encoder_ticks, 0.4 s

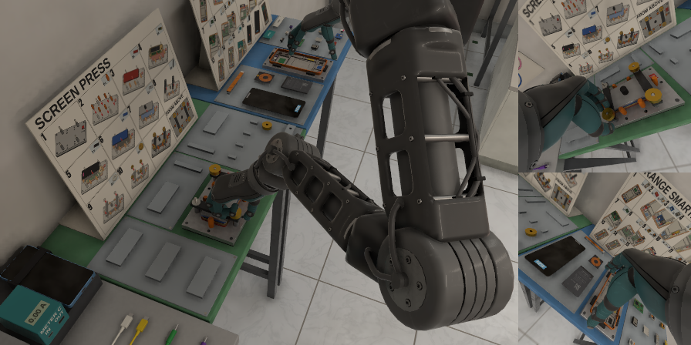R joints -67 -6 23 136 40 -39 -33, 158 -339 91, 0 0 -100, 100 0 0, 96, tips 15 -12 123, 21 106 124, 4 106 125, -13 107 122. L joints -34 54 -35 131 -23 -55 73, 237 221 58, -1 0 -100, -100 1 1, 33, tips 15 -23 124, 23 -70 126, 6 -71 126, -10 -40 66. Torso joints 565. Base. Camera 83 781 801, 13 -67 -73, -98 -21 2
1291,1980,2312,3601,2505,1602,1670,96,15,-12,123,21,106,124,4,106,125,-13,107,122,1662,2667,1648,3541,1786,1421,2880,33,15,-23,124,23,-70,126,6,-71,126,-10,-40,66,565,0,0,2048

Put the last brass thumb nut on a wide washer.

1291,1980,2313,3601,2505,1602,1670,96,15,-12,123,21,106,124,4,106,125,-13,107,122,1660,2692,1655,3613,1816,1378,2846,36,15,-21,124,23,-72,126,7,-73,126,-10,-40,65,565,0,0,2048
